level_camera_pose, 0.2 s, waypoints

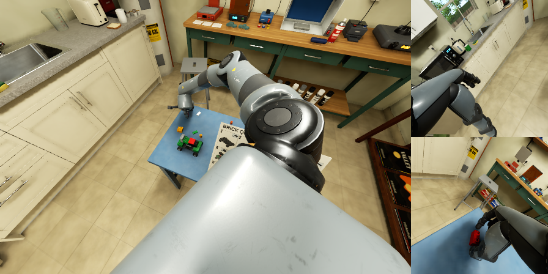R -119 696 631, -1 100 0, 5 0 100, 26, tips 17 17 124, 26 76 125, 6 44 75, -13 40 67. L -602 306 -146, -1 100 1, 72 1 -69, 96, tips 17 13 122, 29 -106 123, 6 -107 125, -18 -107 121. Base. Head -46 58. Camera 719, 0 85 53, 100 0 0
R470674408499600500505500600026t500500500i500500500m500500500r500500500 L349576213499600501572501431096t500500500i500500500m500500500r500500500 B500500500 E500500

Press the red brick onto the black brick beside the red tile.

R470674408500600501505500600026r500499499 L349576213500600500573500431096 E501500
